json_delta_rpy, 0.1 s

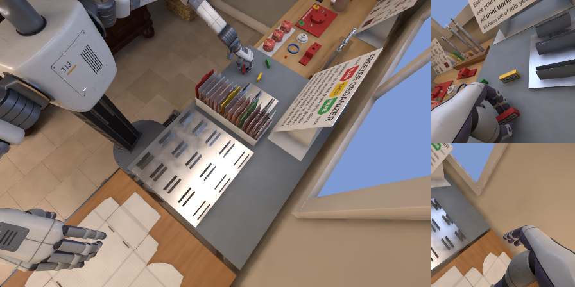R 450 -401 465, 0 0 -100, 100 0 0, 96, tips 15 -12 123, 21 106 124, 4 106 125, -13 107 122, -28 104 102. L 574 504 19, 0 0 -100, -96 -30 0, 22, tips 15 -28 125, 24 -65 126, 6 -65 126, -10 -40 66, -22 -39 59. Base. Camera 707 -277 906, -12 33 -94, 93 37 1

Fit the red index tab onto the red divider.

{"left": {"grip": 0.14, "thumb": {"thumb_x": -1.0, "thumb_y": 4.7, "thumb_z": 3.2}, "index": {"index_x": 1.2, "index_y": 0.5, "index_z": 1.3}, "middle": {"middle_x": 0.0, "middle_y": 0.6, "middle_z": 2.3}, "ring": {"ring_x": 0.0, "ring_y": -1.0, "ring_z": 1.0}}}
